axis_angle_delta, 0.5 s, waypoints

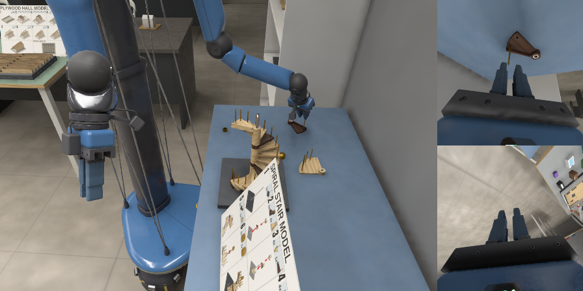R 395 -441 1119, 25 -43 -87, 96 -1 29, 16. L 424 479 826, 2 50 -87, -100 4 0, 16. Base. Camera 830 -578 1544, -50 59 -64, 77 63 -2

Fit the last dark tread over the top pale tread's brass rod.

right position: 0.0 0.0 0.0
left position: 0.4 2.5 -4.8; rotation: 0.37 -0.93 0.06 0.3
